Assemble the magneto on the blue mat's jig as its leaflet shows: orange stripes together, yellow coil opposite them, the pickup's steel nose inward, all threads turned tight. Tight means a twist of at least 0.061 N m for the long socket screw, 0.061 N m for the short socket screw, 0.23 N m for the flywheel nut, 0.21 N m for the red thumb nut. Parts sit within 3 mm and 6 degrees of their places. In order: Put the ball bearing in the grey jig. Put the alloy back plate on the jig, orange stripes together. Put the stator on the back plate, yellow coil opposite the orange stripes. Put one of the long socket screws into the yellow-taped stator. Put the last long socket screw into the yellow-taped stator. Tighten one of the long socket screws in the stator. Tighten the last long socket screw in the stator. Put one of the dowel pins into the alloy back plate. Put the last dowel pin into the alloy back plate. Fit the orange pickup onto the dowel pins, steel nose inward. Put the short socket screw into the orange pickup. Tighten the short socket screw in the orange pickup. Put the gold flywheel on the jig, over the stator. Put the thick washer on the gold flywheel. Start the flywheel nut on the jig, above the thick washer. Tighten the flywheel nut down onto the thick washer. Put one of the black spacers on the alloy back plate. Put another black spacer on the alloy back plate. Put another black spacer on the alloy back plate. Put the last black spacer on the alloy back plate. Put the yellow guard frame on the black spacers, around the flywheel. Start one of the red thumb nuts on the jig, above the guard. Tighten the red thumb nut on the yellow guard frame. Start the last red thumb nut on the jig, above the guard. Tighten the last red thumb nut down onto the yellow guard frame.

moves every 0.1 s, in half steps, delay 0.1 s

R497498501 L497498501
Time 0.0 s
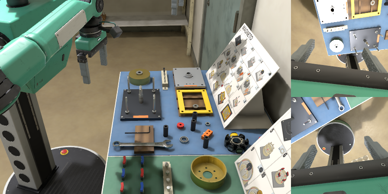C534 R458615450499600500469500405110e421573366 L531597546500600500469500405110e480557622

B501497500
B502490500
R498500496 B504480500
B507470500
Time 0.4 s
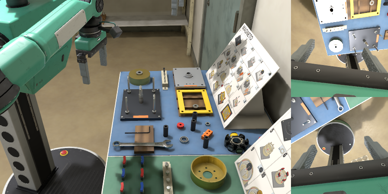C534 R458615446499600499469499405110e421573361 L531597543499600499470499405110e479557617

L495496489 B509462500
B511454500
B512447500
B513442500
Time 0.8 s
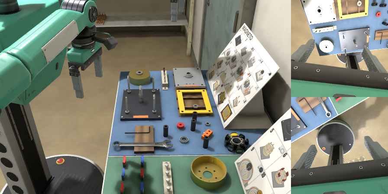C534 R456615428499600500469500405110e419574347 L529597525500600499469499405110e478557603

B514438500
B515435500
B515434500
B515436500
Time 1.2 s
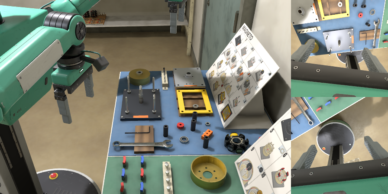C534 R453615400499600500469500405110e417573319 L527597496500600500469499405110e476557576

B514438500
B513442500
B512447500
B511454500
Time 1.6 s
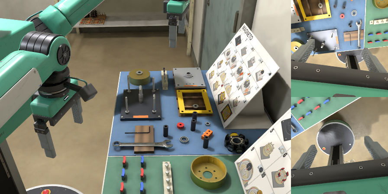C534 R450615369499600500469500405110e414573286 L524597466500600500470500405110e472557542

B509462500
B506470500
B504479500
B503490500
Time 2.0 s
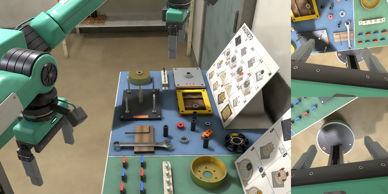C534 R449615356499600500469500405110e413573274 L522597452500600500470500405110e471557530

hold
hold
hold
hold
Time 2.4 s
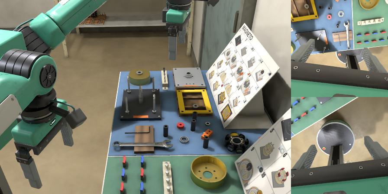C534 R449615356499600500469500405110e413573271 L523597452499600499470499405110e471557527

hold
hold
hold
L500498500500498500484
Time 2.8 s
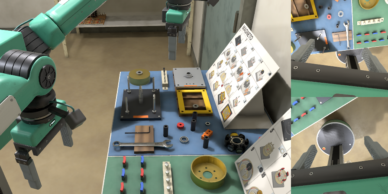C534 R449615355499600500469500405110e413573271 L522597452500600500469499405110e471557527

L505500496500492500500
L513508492501482498461
L519534489501476498500
L523562487500474500460
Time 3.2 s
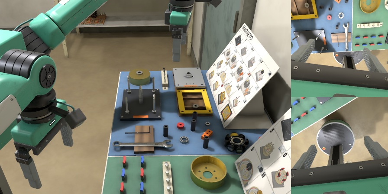C534 R449615355499600500469500405110e413573271 L526600450500600500481500402095e473558525

L521590490500476500463e521524490
L514608493498482499478e519530496
L508614496498488499500e518534498
L505616496501492498496
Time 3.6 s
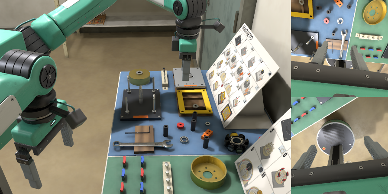C534 R449615355499600500469500405110e413573271 L530623449500600500496500400052e477564525

L502616497501494498500
L502616497498494499500e522542493
L501616498e521540490
L501612498498498499500e522544488
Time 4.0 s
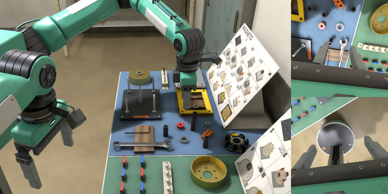C534 R449615355499600500469500405110e413573271 L531647448500600500500500400048e480571524

L498600499e521542487
L498584499e519540486
L498558499e513542494
L497534501e508534498
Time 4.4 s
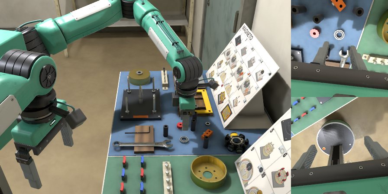C534 R449615355499600500469500405110e413573271 L531669448500600500500500400048e485582522

L497514501e505516496
Le503504495
hold
hold
hold
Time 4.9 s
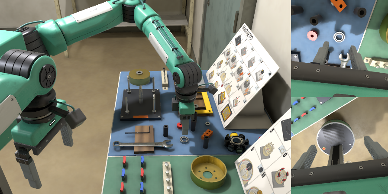C534 R449615355499600500469500405110e413574271 L531671448500600500500500400048e485584522

hold
L496496499
L496494499
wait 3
L502514501
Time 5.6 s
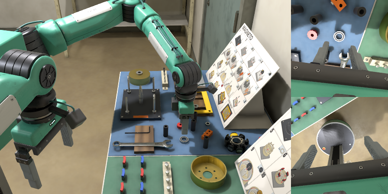C534 R449615355499600500469500405110e413574271 L531670448500600500500500400048e485584522

L503532502
L502554501
L502566501
L499556502
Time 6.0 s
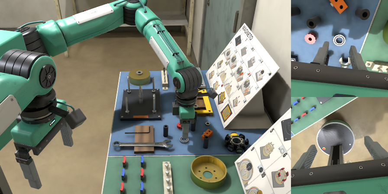C534 R449615355499600500469500405110e413574271 L532678448500600500500500400048e486587521

L497534501
L497514501
hold
hold
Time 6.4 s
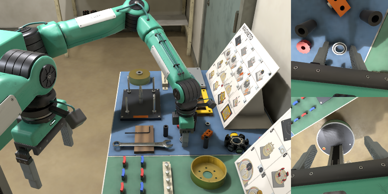C534 R449615355499600500469500405110e413574271 L532686448500600500500500400048e488591520

L497502501499498502460
L497502501499498502460
L498502499500500500467
hold
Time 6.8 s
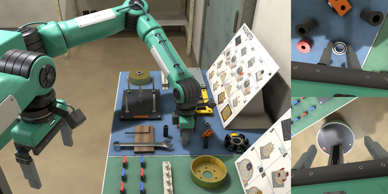C534 R449615355499600500469500405110e413574271 L532686449500600500501500400031e488591520

hold
hold
L498488499
L499468502e498480499
L494434508
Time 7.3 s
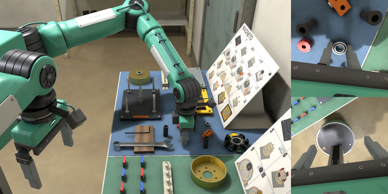C534 R449615355499600500469500405110e413574271 L532685448500600500501500400030e488591520

L483408518
L468402541
L453408567
L439428587e427488588
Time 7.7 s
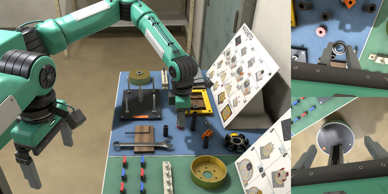C534 R449615355499600500469500405110e413573271 L525664457500600500501500400030e477583533

L429452599
L424476606502500501500
L423490607
L421498606
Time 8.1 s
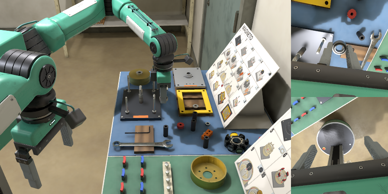C534 R449615355499600500469500405110e413574271 L511657476500600499500499400030e462587549

L421500606
L429504599
L438506586
L455508559
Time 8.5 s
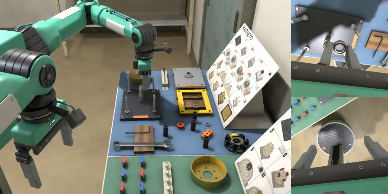C534 R449615356499600500469500405110e413574271 L494658500500600499500499400030e429606567

L473510533
L488506514
hold
L497498501
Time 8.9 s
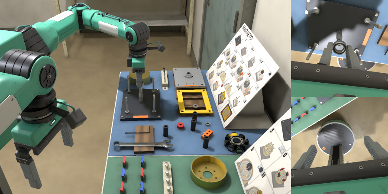C534 R449615355499600500469500405110e413574271 L490660505500600500500500400030e423609568

hold
hold
hold
L500498500501500498500
L502502501
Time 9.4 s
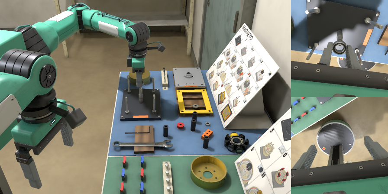C534 R449615355499600500469500405110e413574271 L490660505500600500500500400030e423609568

L500514500
L498526499
L498540499
L498548499
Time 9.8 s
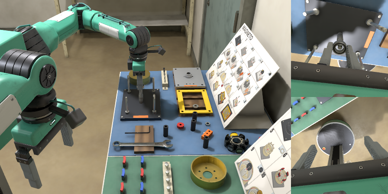C534 R449615355499600500469500405110e413574271 L491664505500600500500500400030e423609568

L497540498
L497524498
L497510501
hold
